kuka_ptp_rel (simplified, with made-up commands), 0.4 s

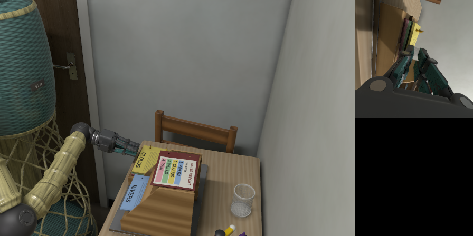R joints 46 18 74 124 -40 94 -2, 483 180 101, 93 30 -20, 18 7 98, 12. Torso joints 727. Camera 1123 -711 974, -37 75 -55, 88 47 5

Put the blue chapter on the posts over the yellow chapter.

PTP_REL {A1 0.54, A2 7.53, A3 -4.78, A4 3.03, A5 -11.11, A6 -0.87, A7 4.46}
SET_torso({t1 1.1})
